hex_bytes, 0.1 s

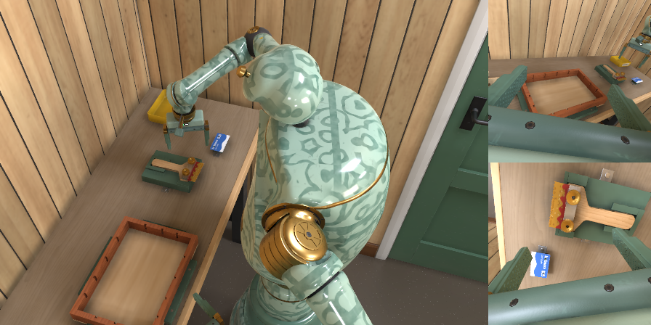R -174 1138 1076, 0 100 0, -99 0 -14, 110. L -143 1008 439, -63 15 76, 77 -3 64, 110. Base. Camera 2138, 0 75 66, 100 -1 0

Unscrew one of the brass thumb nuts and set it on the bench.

8018058548008008000007FA7FD802800800800000800800800
